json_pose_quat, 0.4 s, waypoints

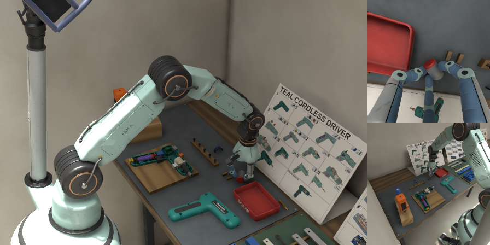R 534 -59 28, 1 1 -100, 30 95 1, 22, tips 0 -13 146, 28 14 148, -11 7 147. Base. Camera -339 -1124 1263, 41 69 -59, 86 -51 0
{"arm": {"position": [0.534, -0.059, 0.028], "rotation": [0.002, 0.151, 0.989, 0.004], "gripper": 0.022, "thumb": [0.000, -0.013, 0.146], "index": [0.028, 0.014, 0.148], "middle": [-0.011, 0.007, 0.147]}, "base": [0.000, 0.000, 0.000]}

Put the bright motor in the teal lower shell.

{"arm": {"position": [0.511, -0.028, 0.065], "rotation": [0.004, 0.303, 0.953, -0.007], "gripper": 0.007, "thumb": [0.000, -0.006, 0.143], "index": [0.012, 0.003, 0.142], "middle": [-0.003, 0.009, 0.144]}}
